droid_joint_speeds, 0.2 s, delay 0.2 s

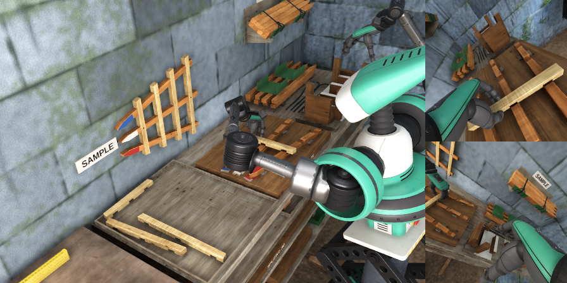R joints 101 88 -33 112 97 -109 24, 358 -399 345, 0 0 -100, 100 0 0, 96, tips 15 -12 123, 21 106 124, 4 106 125, -13 107 122, -28 104 102. L joints 109 20 -100 72 125 -55 -39, 570 -50 66, -4 -3 -100, -15 99 -2, 17, tips 15 -31 124, 23 -63 125, 6 -63 125, -10 -42 56, -22 -42 51. Torso joints 195. Base. Camera -322 1020 959, 62 -57 -54, -71 -70 -6

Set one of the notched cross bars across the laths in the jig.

[0.00, 0.00, 0.00, 0.00, 0.00, 0.00, 0.00, 0.00, 0.000, 0.000, 0.000, 0.000, 0.000, 0.000, 0.000, 0.000, 0.000, 0.000, 0.000, 0.000, 0.000, 0.000, 0.000, 0.00, 0.00, 0.00, 0.00, 0.00, 0.00, 0.00, 0.98, 0.000, 0.000, 0.000, 0.000, 0.000, 0.000, 0.000, 0.000, 0.000, 0.000, 0.000, 0.000, 0.000, 0.000, 0.000, 0.000, 0.000, 0.000, 0.00]
